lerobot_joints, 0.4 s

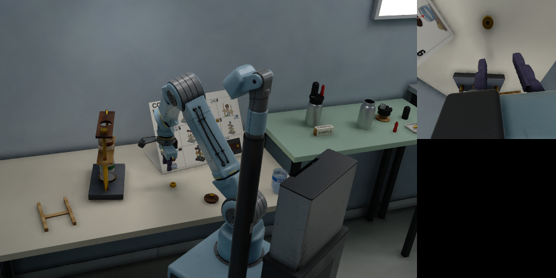R joints -6 35 -30 109 11 50 68, 525 -127 119, 0 -1 -100, -89 46 0, 42. Torso joints 417. Base. Camera -628 1089 1159, 54 -69 -49, -76 -64 6
{"j1.pos": -6.4, "j2.pos": 34.6, "j3.pos": -29.7, "j4.pos": 108.7, "j5.pos": 10.8, "j6.pos": 50.0, "j7.pos": 67.8, "grip.pos": 58, "t1.pos": 417.3, "forward.pos": 0.0, "left.pos": 0.0, "turn_left.pos": 0.0}

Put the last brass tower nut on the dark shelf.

{"j1.pos": 1.4, "j2.pos": 39.6, "j3.pos": -23.2, "j4.pos": 109.5, "j5.pos": 14.2, "j6.pos": 41.5, "j7.pos": 55.4, "grip.pos": 58, "t1.pos": 417.4, "forward.pos": -0.1, "left.pos": -0.1, "turn_left.pos": 0.0}
